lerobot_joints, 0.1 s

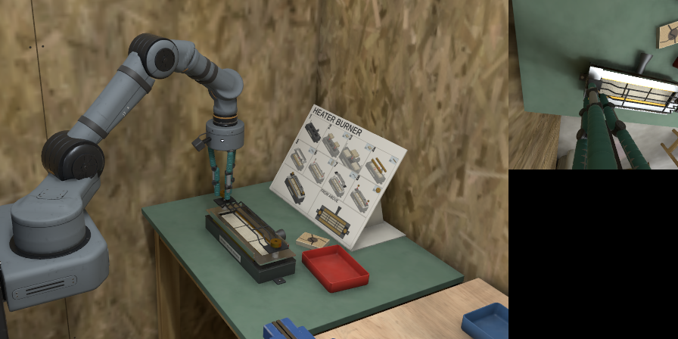R joints -57 44 40 85 -17 64 -60, 560 227 110, 1 0 -100, 82 -57 0, 24. Torso joints 796. Base. Camera -110 -1090 826, 46 79 -40, 87 -49 3
{"j1.pos": -57.1, "j2.pos": 44.2, "j3.pos": 40.3, "j4.pos": 84.7, "j5.pos": -17.5, "j6.pos": 64.1, "j7.pos": -59.5, "grip.pos": 19, "t1.pos": 796.5, "forward.pos": 0.0, "left.pos": 0.0, "turn_left.pos": 0.0}

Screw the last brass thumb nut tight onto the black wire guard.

{"j1.pos": -57.3, "j2.pos": 44.4, "j3.pos": 40.8, "j4.pos": 85.1, "j5.pos": -17.1, "j6.pos": 63.0, "j7.pos": -59.3, "grip.pos": 12, "t1.pos": 796.5, "forward.pos": 0.0, "left.pos": 0.0, "turn_left.pos": 0.0}
